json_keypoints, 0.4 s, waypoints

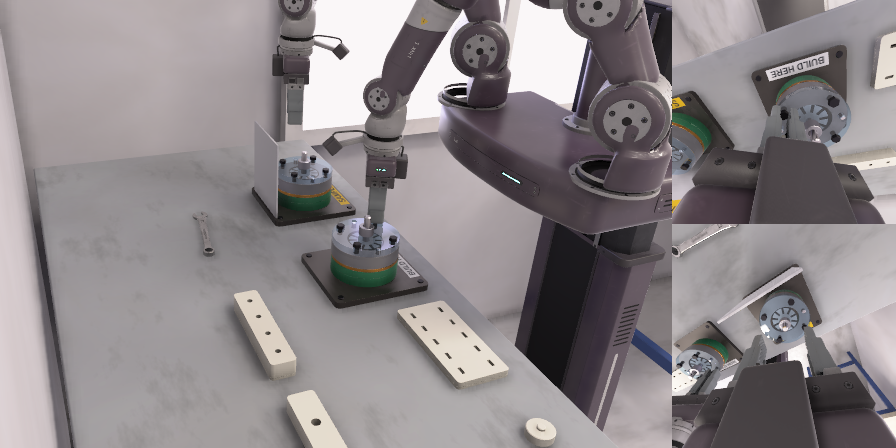R 348 -379 1053, 0 0 -100, -33 -94 0, 56. L 294 -105 951, 0 0 -100, 45 89 0, 12. Base. Camera 844 872 1527, -38 -79 -47, -91 41 6
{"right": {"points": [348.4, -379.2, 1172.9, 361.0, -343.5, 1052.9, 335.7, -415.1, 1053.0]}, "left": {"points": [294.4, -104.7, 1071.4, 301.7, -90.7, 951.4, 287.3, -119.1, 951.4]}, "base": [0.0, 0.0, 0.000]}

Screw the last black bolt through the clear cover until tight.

{"right": {"points": [348.1, -379.0, 1172.9, 360.6, -343.4, 1052.9, 336.1, -415.3, 1053.0]}, "left": {"points": [293.4, -103.1, 1071.5, 306.9, -85.2, 951.3, 278.5, -122.3, 951.7]}, "base": [-0.1, 0.1, 0.000]}
